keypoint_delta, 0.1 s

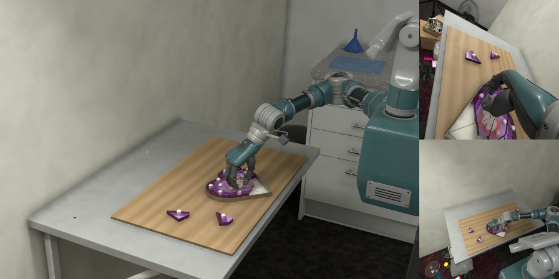R 109 789 1444, 0 100 5, -87 2 -49, 21, tips 15 29 124, 24 65 125, 6 65 125, -10 40 62, -21 39 56. Base. Camera 849, 1 41 91, 100 -2 0

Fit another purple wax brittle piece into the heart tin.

R503494541499500492504500503t500503500i500499500m500498500r500500504l500500503 B500500500
